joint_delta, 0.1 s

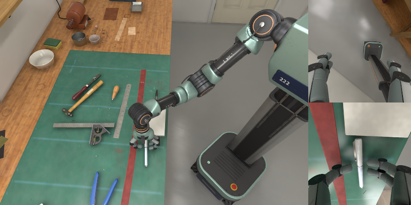R joints 30 15 71 -156 98 36, 582 -313 13, 7 18 -98, -77 63 6, 30, tips 0 -24 130, 12 23 131, -12 23 131. L joints 14 125 138 -55 76 -51, 314 326 351, 0 0 -100, 0 -100 0, 126, tips 0 75 145, 12 -74 147, -12 -74 147. Torso joints 810. Camera 775 -24 899, -36 -43 -83, -76 65 0

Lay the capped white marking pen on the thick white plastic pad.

R498499494498492498501t500500500i500500499m500500499
